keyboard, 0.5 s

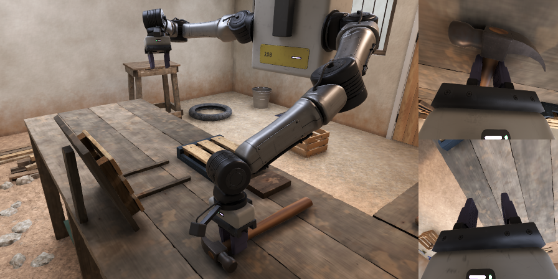R -193 201 1199, 11 94 -33, -93 -2 -38, 48. L 52 475 527, 9 99 -6, -59 10 80, 24. Base. Camera 493, 0 40 92, 100 1 0

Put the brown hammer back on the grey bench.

L> f2 z15
